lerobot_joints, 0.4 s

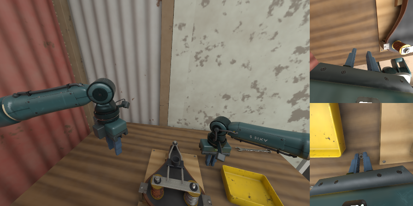R joints 91 35 -102 88 -89 78 -133, 511 -172 14, 1 -1 -100, -9 100 -1, 12. L joints 105 55 -87 120 105 -98 -140, 373 206 175, 0 -1 -100, -45 -89 1, 31. Torso joints 325. Base. Camera 120 17 468, 90 17 -40, 18 -98 0
{"right_j1.pos": 91.0, "right_j2.pos": 35.3, "right_j3.pos": -102.0, "right_j4.pos": 88.0, "right_j5.pos": -89.4, "right_j6.pos": 78.5, "right_j7.pos": -132.6, "right_grip.pos": 11, "left_j1.pos": 105.3, "left_j2.pos": 54.9, "left_j3.pos": -87.3, "left_j4.pos": 120.1, "left_j5.pos": 105.4, "left_j6.pos": -98.1, "left_j7.pos": -139.9, "left_grip.pos": 28, "t1.pos": 324.8, "forward.pos": 0.0, "left.pos": 0.0, "turn_left.pos": 0.0}

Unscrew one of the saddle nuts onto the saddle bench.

{"right_j1.pos": 91.0, "right_j2.pos": 35.2, "right_j3.pos": -102.0, "right_j4.pos": 87.9, "right_j5.pos": -89.3, "right_j6.pos": 78.6, "right_j7.pos": -132.6, "right_grip.pos": 27, "left_j1.pos": 105.3, "left_j2.pos": 54.9, "left_j3.pos": -87.2, "left_j4.pos": 120.1, "left_j5.pos": 105.4, "left_j6.pos": -98.2, "left_j7.pos": -140.0, "left_grip.pos": 28, "t1.pos": 324.7, "forward.pos": -0.2, "left.pos": 0.1, "turn_left.pos": 0.0}
